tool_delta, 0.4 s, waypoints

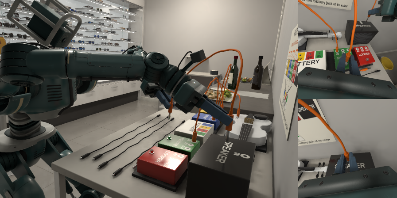R 184 141 461, 80 50 -32, -36 -2 -93, 12. L 82 182 736, 50 58 -64, -78 -1 -62, 12. Base. Camera 1179, 1 22 98, 100 -4 0

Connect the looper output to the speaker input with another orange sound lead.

R512499537500500500488 L501503505500500500488 B500500500
